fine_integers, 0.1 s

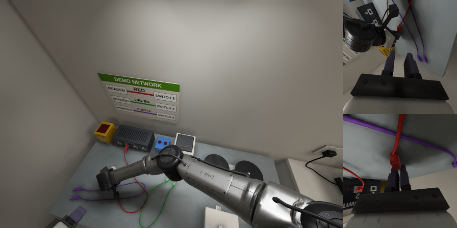R 595 116 31, 51 8 -86, -15 99 1, 7. L 459 240 152, 51 -58 -64, 0 74 -67, 25. Base. Head -36 50. Camera 222 -46 797, 52 -38 -76, -59 -81 0
59493,11605,3097,-1888,25940,654,680,45931,24010,15202,-2541,24526,-9432,2480,0,0,0,-6321,8657

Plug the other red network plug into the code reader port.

59443,11928,5791,-1148,26007,2002,0,47145,22633,14993,-2570,24455,-9579,2480,2,-3,3,-6321,8657
